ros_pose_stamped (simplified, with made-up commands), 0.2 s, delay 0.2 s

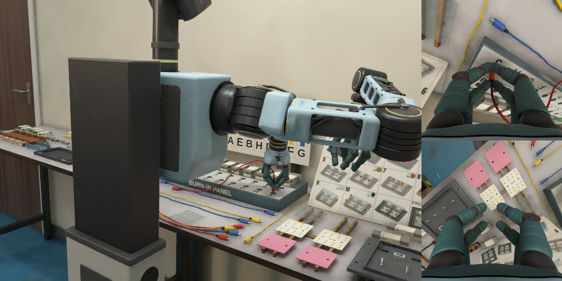R 382 -351 234, -17 12 -98, 58 82 0, 16, tips 19 -16 131, 19 16 131, -19 16 131, -19 -16 131. L 510 -92 89, 19 11 -97, -52 85 -1, 0, tips 19 4 131, 19 -6 131, -19 -8 132, -19 8 131. Base. Camera -637 -619 504, 80 56 -22, 58 -82 3
right_pose: {position: {x: 0.3816, y: -0.3514, z: 0.2345}, orientation: {x: -0.301, y: -0.948, z: -0.031, w: 0.099}}
right_gripper: {position: 0.0158}
right_thumb: {thumb_x: 0.0186, thumb_y: -0.0161, thumb_z: 0.1313}
right_index: {index_x: 0.0186, index_y: 0.0159, index_z: 0.1309}
right_middle: {middle_x: -0.0186, middle_y: 0.0159, middle_z: 0.1309}
right_ring: {ring_x: -0.0186, ring_y: -0.0159, ring_z: 0.1309}
left_pose: {position: {x: 0.5098, y: -0.0922, z: 0.0894}, orientation: {x: -0.271, y: 0.956, z: 0.028, w: 0.108}}
left_gripper: {position: 0.0000}
left_thumb: {thumb_x: 0.0185, thumb_y: 0.0037, thumb_z: 0.1308}
left_index: {index_x: 0.0186, index_y: -0.0056, index_z: 0.1315}
left_middle: {middle_x: -0.0186, middle_y: -0.0079, middle_z: 0.1316}
left_ring: {ring_x: -0.0186, ring_y: 0.0079, ring_z: 0.1312}
base: {forward: 0.0000, left: 0.0000, turn_left: 0.000}

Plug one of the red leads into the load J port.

right_pose: {position: {x: 0.3815, y: -0.3516, z: 0.2344}, orientation: {x: -0.301, y: -0.948, z: -0.031, w: 0.100}}
right_gripper: {position: 0.0161}
right_thumb: {thumb_x: 0.0186, thumb_y: -0.0159, thumb_z: 0.1317}
right_index: {index_x: 0.0186, index_y: 0.0165, index_z: 0.1315}
right_middle: {middle_x: -0.0186, middle_y: 0.0165, middle_z: 0.1315}
right_ring: {ring_x: -0.0186, ring_y: -0.0165, ring_z: 0.1315}
left_pose: {position: {x: 0.5100, y: -0.0920, z: 0.0806}, orientation: {x: -0.271, y: 0.956, z: 0.028, w: 0.109}}
left_thumb: {thumb_x: 0.0185, thumb_y: -0.0210, thumb_z: 0.1152}
left_index: {index_x: 0.0186, index_y: 0.0313, index_z: 0.1035}
left_middle: {middle_x: -0.0186, middle_y: 0.0284, middle_z: 0.1049}
left_ring: {ring_x: -0.0186, ring_y: -0.0279, ring_z: 0.1055}
base: {forward: -0.0001, left: 0.0000, turn_left: 0.000}
